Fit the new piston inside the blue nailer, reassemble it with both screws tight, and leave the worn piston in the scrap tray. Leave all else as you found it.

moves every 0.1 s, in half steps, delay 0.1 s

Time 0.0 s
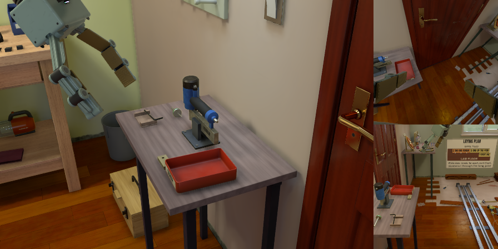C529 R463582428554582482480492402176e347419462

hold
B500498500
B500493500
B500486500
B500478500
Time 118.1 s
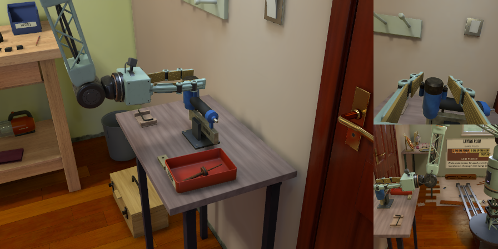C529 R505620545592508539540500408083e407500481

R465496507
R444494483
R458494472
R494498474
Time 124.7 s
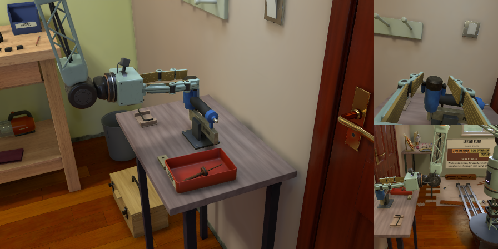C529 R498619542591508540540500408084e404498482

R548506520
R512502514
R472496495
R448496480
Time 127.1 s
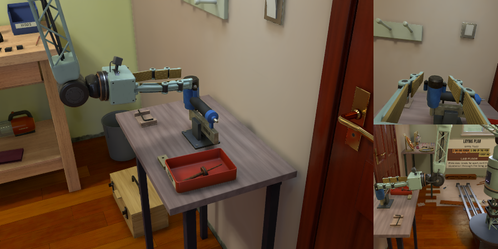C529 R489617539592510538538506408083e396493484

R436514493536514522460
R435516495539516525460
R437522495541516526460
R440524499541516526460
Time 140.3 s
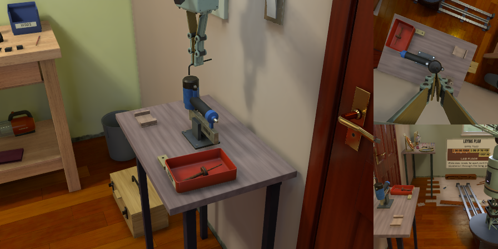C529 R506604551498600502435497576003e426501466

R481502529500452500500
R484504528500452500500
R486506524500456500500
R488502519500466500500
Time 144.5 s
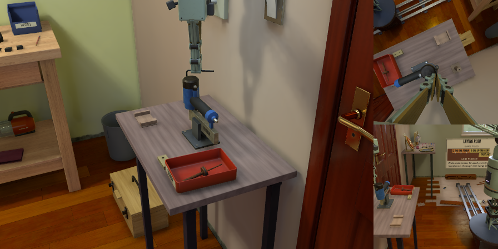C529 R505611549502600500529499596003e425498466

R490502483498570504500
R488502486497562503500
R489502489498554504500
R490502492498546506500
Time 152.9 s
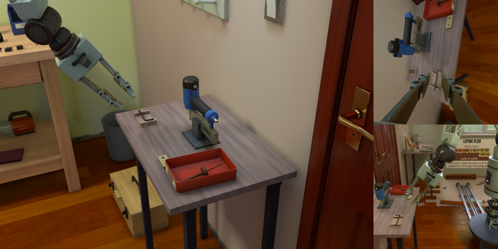C529 R443634544556580524427560469040e374462475

done
